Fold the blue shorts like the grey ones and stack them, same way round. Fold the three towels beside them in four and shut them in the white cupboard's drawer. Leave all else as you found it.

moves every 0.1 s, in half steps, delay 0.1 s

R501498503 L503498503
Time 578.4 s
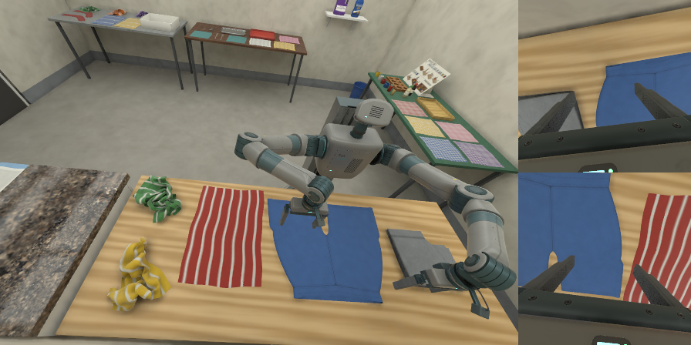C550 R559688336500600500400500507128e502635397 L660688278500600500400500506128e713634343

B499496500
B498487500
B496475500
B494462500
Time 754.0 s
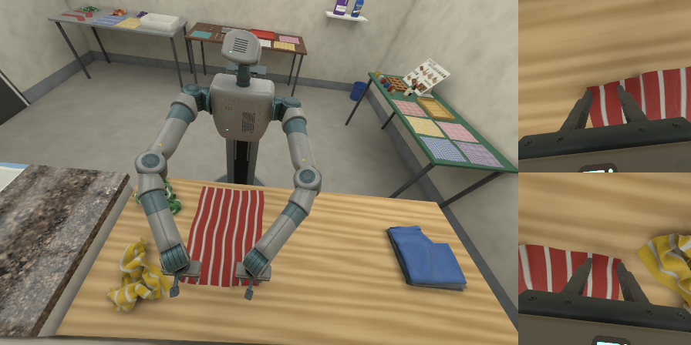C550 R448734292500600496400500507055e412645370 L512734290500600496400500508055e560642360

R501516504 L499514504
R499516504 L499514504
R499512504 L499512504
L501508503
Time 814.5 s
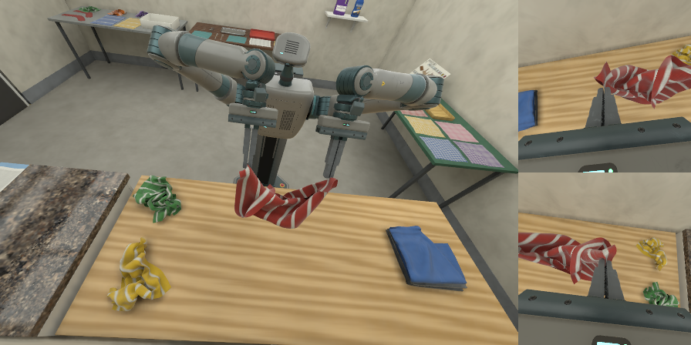C550 R500610346496587450400500508003e432562427 L562610341496587450400500508002e643567406

hold
hold
R503500499 L503500499
hold
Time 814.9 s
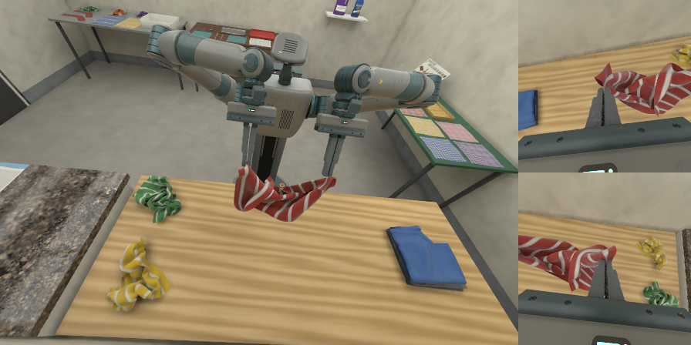C550 R499610346496587450400500508003e432563426 L562610341496586450400500508002e642567406

R500492506 L500492506
R500484506e501490496 L500484506e499490497
R499470504e501476496 L499470504e497476495
R499454502e501460496 L499454502e497460497
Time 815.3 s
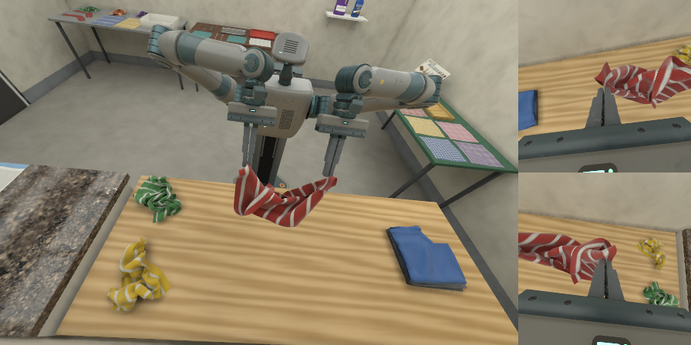C550 R500609346496587450400500508003e432562426 L562609341496586450400500508002e643567406

R499438502e503450497 L499440502e495450496
R501434503e503446497 L501434503e496444499
R501432504e503444497 L501432504e496444499
R501440504e504446495 L501438504e497446497
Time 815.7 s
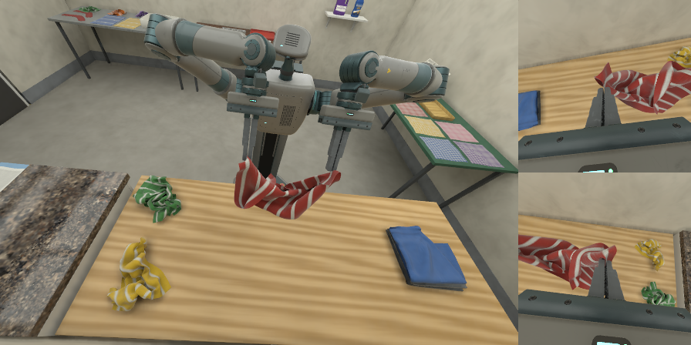C550 R499601346496587450400500508003e432555427 L562601341496587450400500508002e642559406

R499444502e502446494 L499442502e497448495
R499442502e502446494 L499442502e497446495
R499442502e502444494 L499442502e497446495
R501438503e501444496 L501440503e499444497
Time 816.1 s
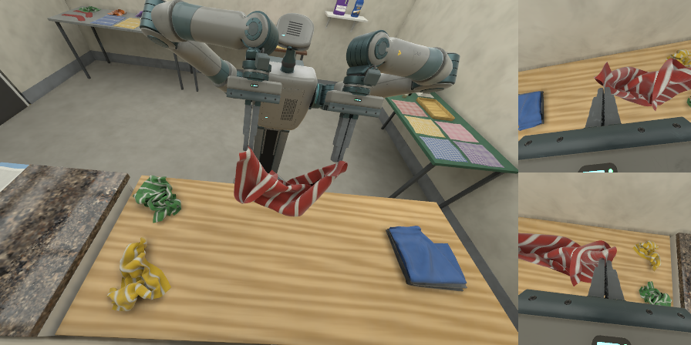C550 R500592346496587450400500508003e432546427 L562592341496586450400500508002e642550406

R501440504e501444496 L501442504e499444497
R501440504e501444496 L501440503e499444497
R501446503e502446494 L501444503e499446496
R499456502e500452494 L501456503e500452494
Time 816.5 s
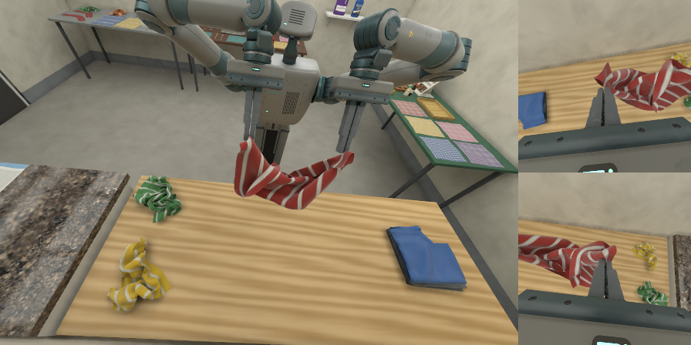C550 R500583346496587450400500508003e432537427 L562583341496586450400500508002e642541406

Re500468494 L501472503e500468494
hold
hold
hold
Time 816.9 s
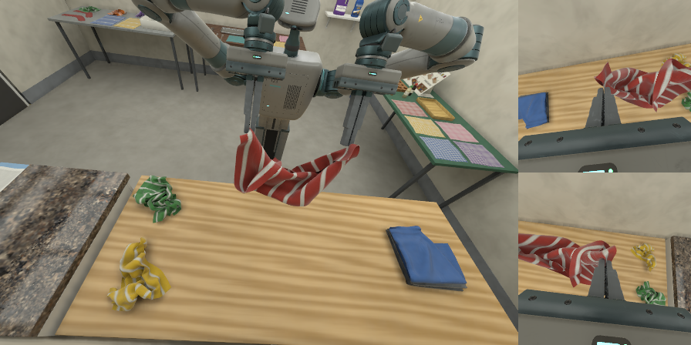C550 R499578346496587450400500508003e432530426 L562577341496586450400500508002e643535406

hold
hold
hold
L499498504
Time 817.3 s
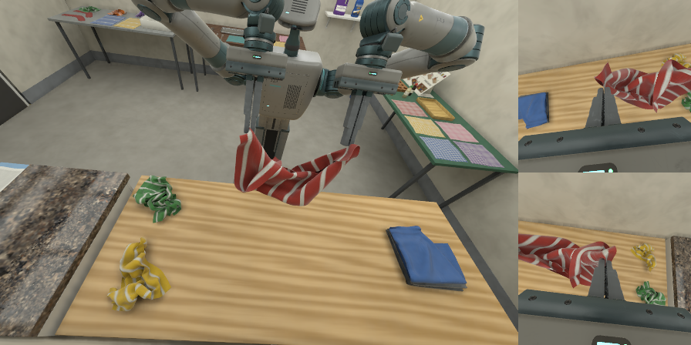C550 R499578346496587450400500508003e432530426 L562577341496587450400500508002e643535406

hold
L497510503501502503500
L495528503503504505500
L491558501505506510500
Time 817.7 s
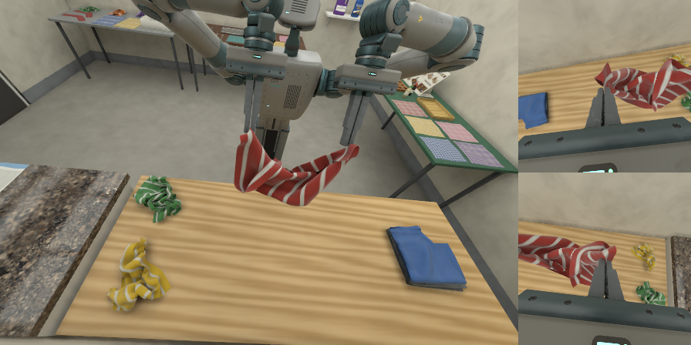C550 R499577346496587450400500508003e432530426 L562578341495587450400499509002e643535405

L487586502508508515500
L481606500508510520500e538568468
L479616501510510522500e540576469
L476618503510512522500e538578468
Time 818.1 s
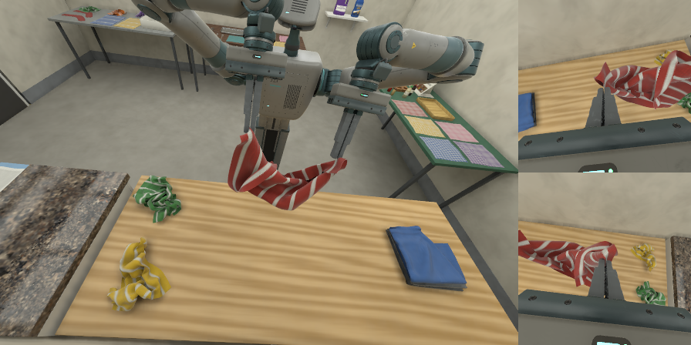C550 R499577346496587450400500508003e432530426 L559591341486588454401491513002e647542402

L473618506512512523500e536584468
L468618507511512525500e531586468
L467618506511510525500
L465616505509510524500
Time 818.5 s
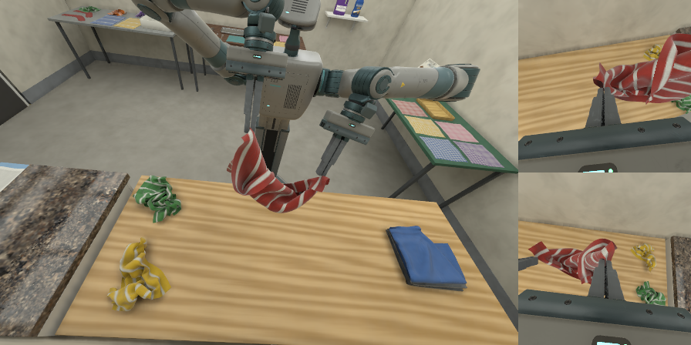C550 R500577346496587450400500508003e432530426 L555610341473588460404478518002e653554397

L464616507507510523500
L462614507507510523500
L460614508507510523500e512588477
L456612507509510524500
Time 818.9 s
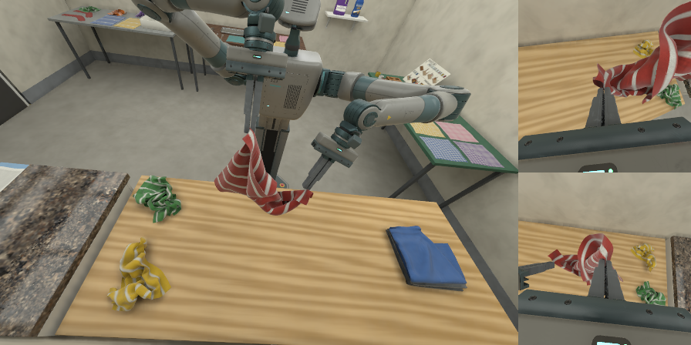C550 R500577346496587450400500508003e432530426 L549629341460585466409465522002e656568393

L453612508509510524500
L453604508507510523500
L456596507506510521500
L463580505505508518500
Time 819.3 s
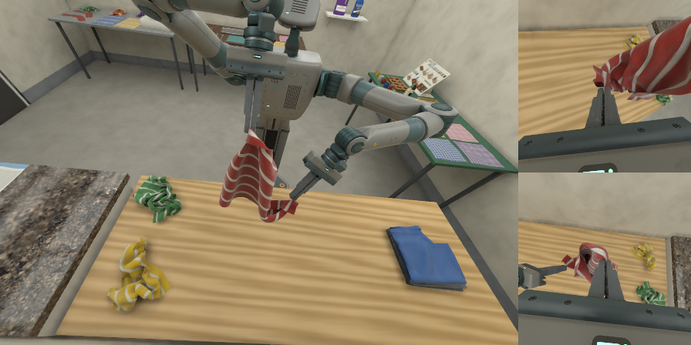C550 R500577346496587450400500508003e432530427 L542647342448581473415453524002e657582389

L469562505504506514500e490556486
L479540506e492534491
Le494518494
L494508504
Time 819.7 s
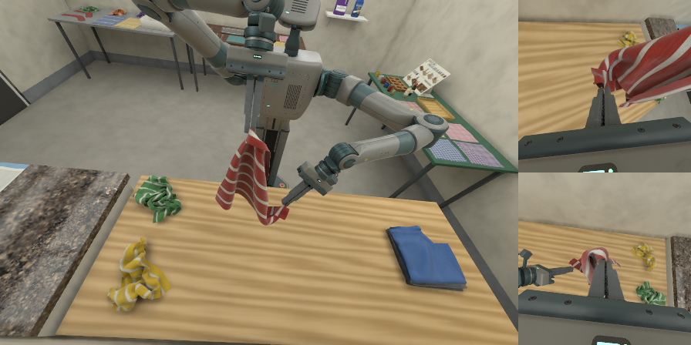C550 R500577346496587450400500508003e432530426 L538657342441577476419447526002e656592387

L497500503499500502500
hold
hold
hold
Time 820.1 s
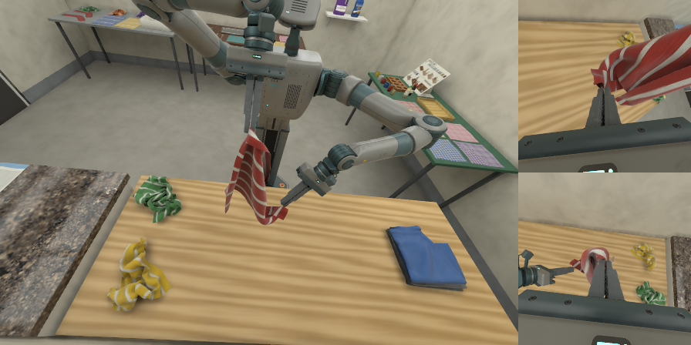C550 R499577346496587450400500508003e432530426 L537657342441577476420446526002e656593387

hold
hold
L512498502502500501538
L525500500501502503540
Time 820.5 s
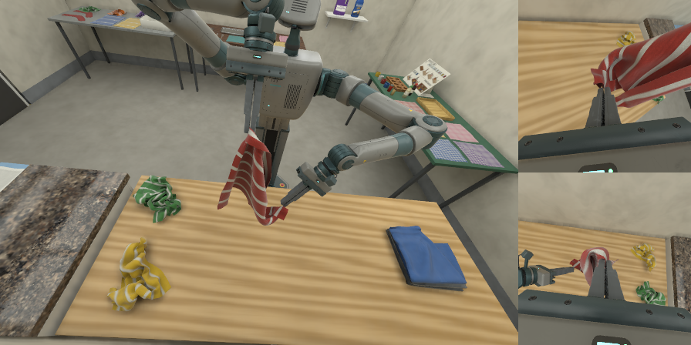C550 R500577346496587450400500508003e432530426 L537657342440577476420446526002e656593387

L542498499502502507538
L557494500501504511510
L567486501500504513500e564516544
L569480501500504513500
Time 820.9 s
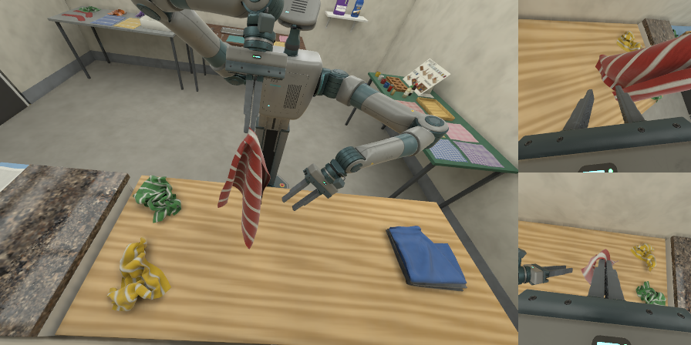C550 R499577346496587450400500508003e432530426 L542657342438575478422444526048e662595390

L570474504500506513500
L566466505500506513500
L561462505500504513500
L554460507501504511500
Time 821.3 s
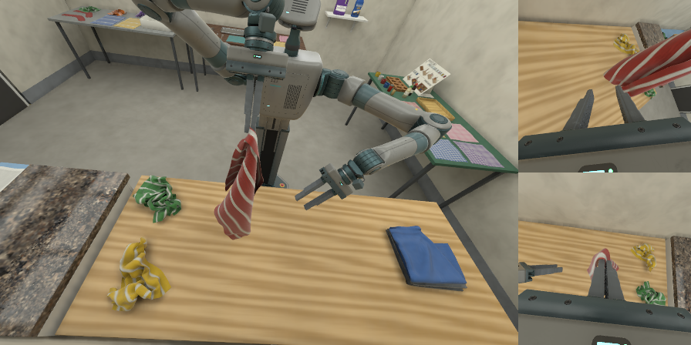C550 R500577346496587450400500508003e432530426 L555653342432570480427438529048e672597398

L544466508501504509500
L531472508
L519482506501502504500
hold
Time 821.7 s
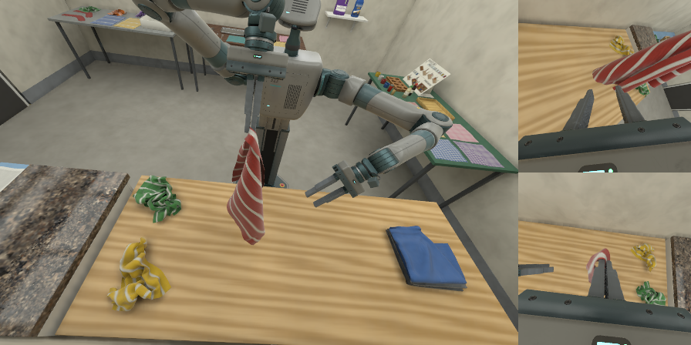C550 R500577346496587450400500508003e432530426 L562648343428567481431434530048e679599405

hold
L499496502
hold
hold
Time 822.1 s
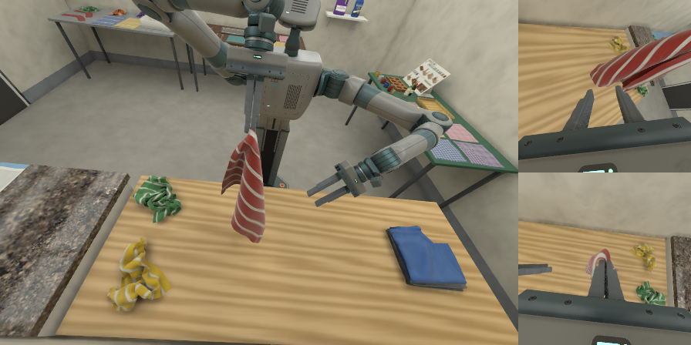C550 R500577346496587450400500508003e432530426 L563647343427566482432433530048e680599406

hold
hold
L496498505
hold
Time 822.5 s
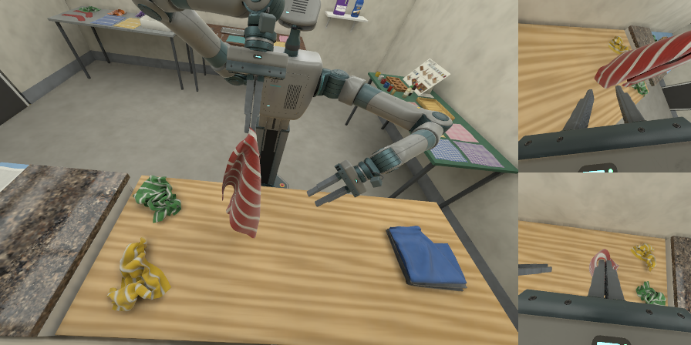C550 R500577346496587450400500508003e432530426 L563647343427566482432433530048e680599406

hold
L497498503
hold
hold
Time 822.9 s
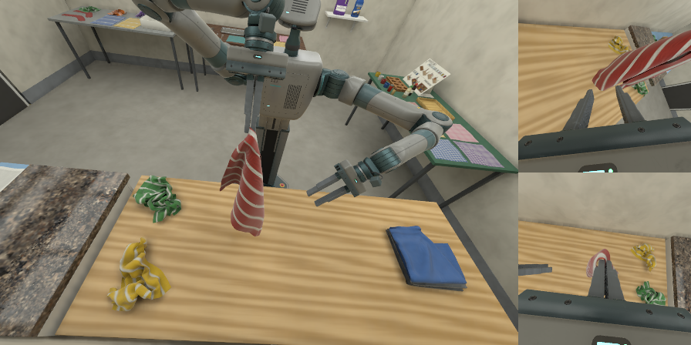C550 R500577346496587450400500508003e432530426 L562647343427566482432433530048e680599406

hold
hold
hold
hold
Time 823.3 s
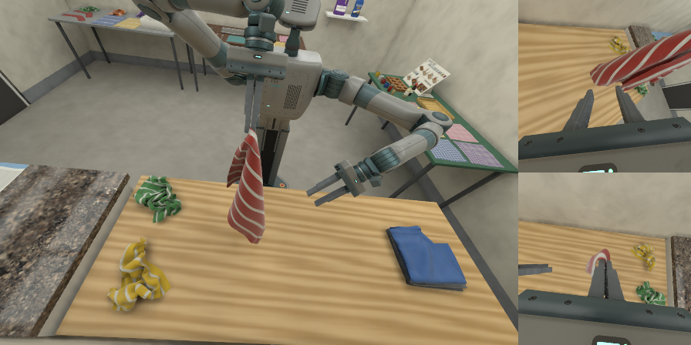C550 R500577346496587450400500508003e432530426 L562647343427566482432433530048e680599406

hold
hold
hold
hold
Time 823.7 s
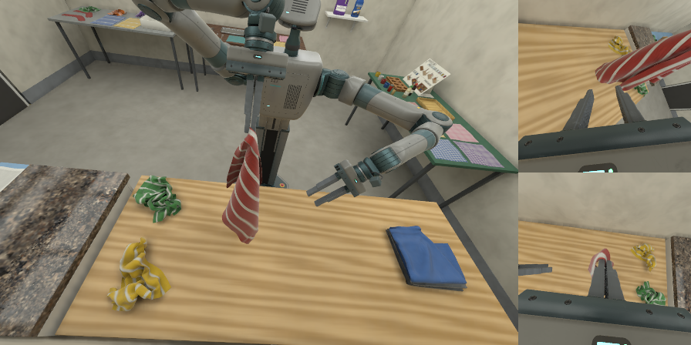C550 R500577346496587450400500508003e432530426 L562647343427566482432433530048e680599406

hold
hold
hold
hold
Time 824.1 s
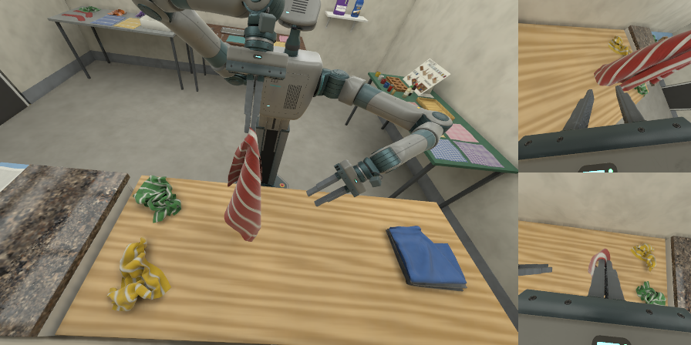C550 R500577346496587450400500508003e432530426 L562647343427566482432433530048e680599406

hold
hold
hold
hold
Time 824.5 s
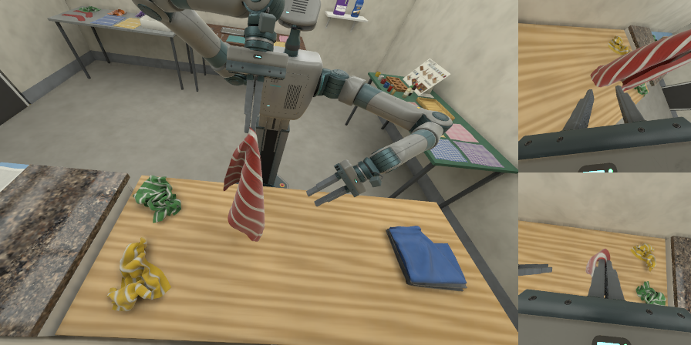C550 R500577346496587450400500508003e432530426 L562647343427566482432433530048e680599406

hold
hold
hold
hold
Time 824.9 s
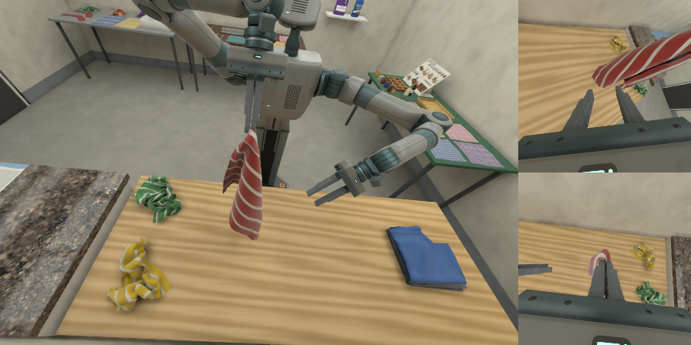C550 R500577346496587450400500508003e432530426 L562647343427566482432433530048e680599406

hold
hold
hold
hold
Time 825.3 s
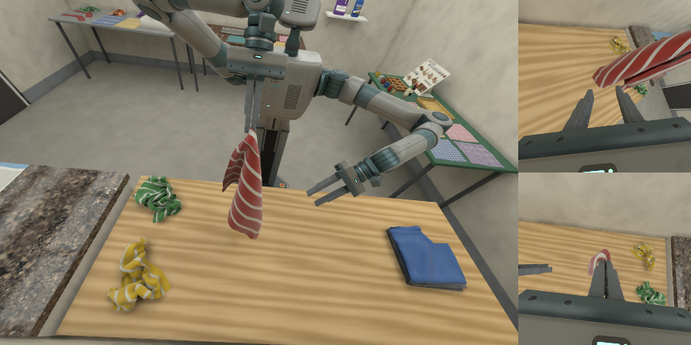C550 R500577346496587450400500508003e432530426 L562647343427566482432433530048e680599406

hold
hold
hold
hold
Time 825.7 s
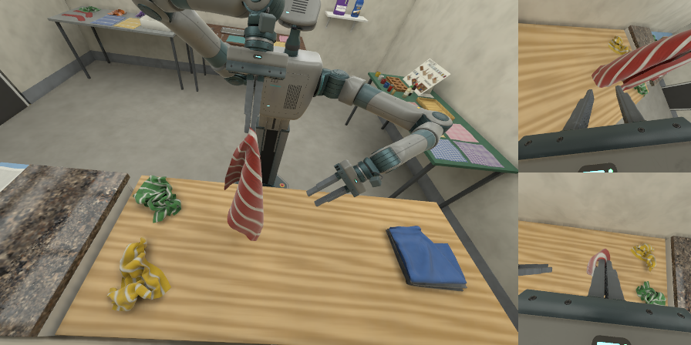C550 R500577346496587450400500508003e432530426 L562647343427566482432433530048e680599406

hold
hold
hold
hold
